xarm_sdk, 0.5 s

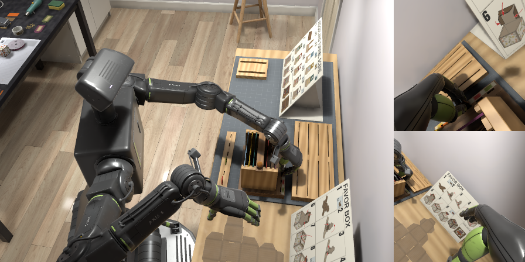R 374 -344 383, 0 0 -100, 100 0 0, 96, tips 15 -12 123, 21 106 124, 4 106 125, -13 107 122, -28 104 102. L 619 9 73, -22 15 -97, -93 26 25, 0, tips 15 -39 124, 23 -54 125, 7 -54 126, -10 -41 61, -22 -40 55. Base. Camera 308 -893 1332, -1 67 -74, 100 -7 -7
right.set_servo_cartesian([373.6, -343.9, 382.8, -179.9, -0.1, 90.0])
right.set_gripper_position(850)
right.move_thumb(14.9, -12.1, 123.1)
right.move_index(21.1, 105.6, 124.2)
right.move_middle(3.9, 106.3, 125.3)
right.move_ring(-12.5, 106.7, 121.6)
right.move_little(-28.2, 104.4, 102.2)
left.set_servo_cartesian([619.2, 9.0, 72.8, 165.5, 4.5, -107.0])
left.set_gripper_position(0)
left.move_thumb(14.9, -39.4, 124.5)
left.move_index(23.5, -54.3, 125.4)
left.move_middle(6.7, -54.0, 125.9)
left.move_ring(-9.9, -41.0, 60.5)
left.move_little(-21.7, -39.8, 54.6)
base.move(0.0, 0.0, 0.0)

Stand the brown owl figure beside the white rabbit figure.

right.set_servo_cartesian([373.7, -344.0, 382.8, -179.9, 0.0, 90.0])
right.move_thumb(14.9, -12.0, 123.1)
left.set_servo_cartesian([613.8, 17.0, 64.8, 164.6, -2.1, -104.8])
left.move_thumb(16.0, -45.6, 123.5)
left.move_index(23.3, -52.7, 124.8)
left.move_middle(5.9, -51.8, 124.9)
left.move_ring(-10.0, -41.1, 60.5)
left.move_little(-21.4, -39.8, 54.5)
